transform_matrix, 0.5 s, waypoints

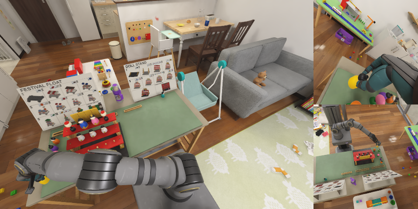R 328 561 115, -1 0 -100, 35 94 0, 9, tips 12 24 105, 13 54 106, 6 38 54. Base. Camera 11 127 728, 60 -28 -74, -42 -91 0
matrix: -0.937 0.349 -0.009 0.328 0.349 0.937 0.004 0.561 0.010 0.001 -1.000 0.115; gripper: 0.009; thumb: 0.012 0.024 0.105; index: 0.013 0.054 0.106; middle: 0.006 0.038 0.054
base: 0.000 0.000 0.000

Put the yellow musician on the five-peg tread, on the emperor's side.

matrix: -0.540 0.841 -0.001 0.346 0.841 0.540 0.009 0.503 0.008 0.004 -1.000 0.153; gripper: 0.000; thumb: 0.013 0.032 0.103; index: 0.014 0.045 0.104
